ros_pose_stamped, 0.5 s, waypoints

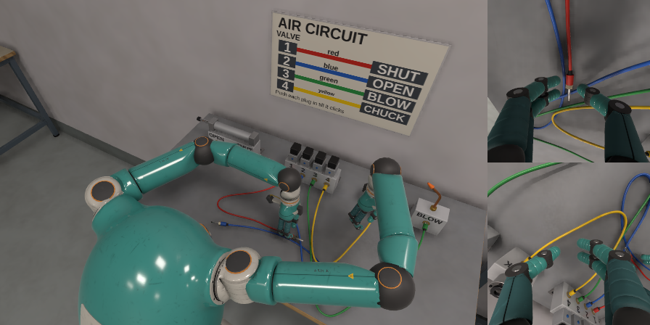R 460 -442 139, 0 0 -100, -77 64 0, 25, tips 0 -22 145, 12 20 147, -12 20 146. L 372 -235 52, -4 -11 -99, 100 -7 -4, 25, tips 0 21 146, 12 -20 147, -12 -20 147. Base. Camera -202 -439 1015, 58 38 -72, 52 -86 -4
right_pose: {position: {x: 0.4603, y: -0.4418, z: 0.1386}, orientation: {x: -0.423, y: 0.906, z: -0.001, w: 0.002}}
right_gripper: {position: 0.0249}
right_thumb: {thumb_x: 0.0000, thumb_y: -0.0216, thumb_z: 0.1452}
right_index: {index_x: 0.0115, index_y: 0.0203, index_z: 0.1467}
right_middle: {middle_x: -0.0115, middle_y: 0.0204, middle_z: 0.1463}
left_pose: {position: {x: 0.3722, y: -0.2351, z: 0.0523}, orientation: {x: 0.728, y: 0.683, z: -0.053, w: 0.025}}
left_gripper: {position: 0.0247}
left_thumb: {thumb_x: 0.0000, thumb_y: 0.0214, thumb_z: 0.1457}
left_index: {index_x: 0.0115, index_y: -0.0204, index_z: 0.1468}
left_middle: {middle_x: -0.0115, middle_y: -0.0204, middle_z: 0.1468}
base: {forward: 0.0000, left: 0.0000, turn_left: 0.000}

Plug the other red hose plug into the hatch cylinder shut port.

right_pose: {position: {x: 0.4601, y: -0.4417, z: 0.1387}, orientation: {x: -0.423, y: 0.906, z: -0.001, w: 0.002}}
right_gripper: {position: 0.0250}
right_thumb: {thumb_x: 0.0000, thumb_y: -0.0212, thumb_z: 0.1452}
right_index: {index_x: 0.0115, index_y: 0.0199, index_z: 0.1464}
right_middle: {middle_x: -0.0115, middle_y: 0.0199, middle_z: 0.1462}
left_pose: {position: {x: 0.3730, y: -0.2357, z: 0.0171}, orientation: {x: 0.727, y: 0.684, z: -0.054, w: 0.031}}
left_gripper: {position: 0.0249}
left_thumb: {thumb_x: 0.0000, thumb_y: 0.0219, thumb_z: 0.1459}
left_index: {index_x: 0.0115, index_y: -0.0201, index_z: 0.1470}
left_middle: {middle_x: -0.0115, middle_y: -0.0201, middle_z: 0.1470}
base: {forward: -0.0001, left: 0.0000, turn_left: 0.000}
